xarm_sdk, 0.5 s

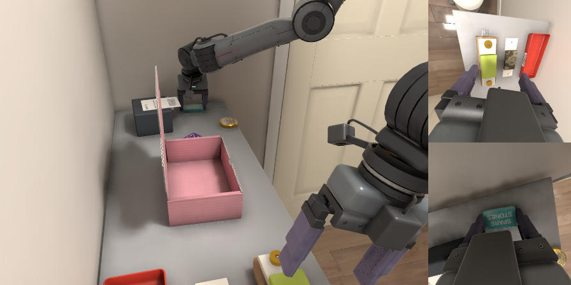R 435 -546 18, -3 -34 -94, -100 9 0, 69. L 397 259 175, 34 1 -94, 93 -13 34, 94. Camera 581 469 497, -18 -83 -52, -98 21 0
right.set_servo_cartesian([434.6, -546.3, 18.3, -179.8, -19.9, -95.4])
right.set_gripper_position(622)
left.set_servo_cartesian([397.5, 258.7, 175.4, 160.4, -3.4, 83.0])
left.set_gripper_position(850)

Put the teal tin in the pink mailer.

right.set_servo_cartesian([429.8, -533.4, 44.0, -180.1, -19.1, -89.5])
right.set_gripper_position(532)
left.set_servo_cartesian([397.4, 258.6, 175.4, 160.4, -3.4, 83.0])
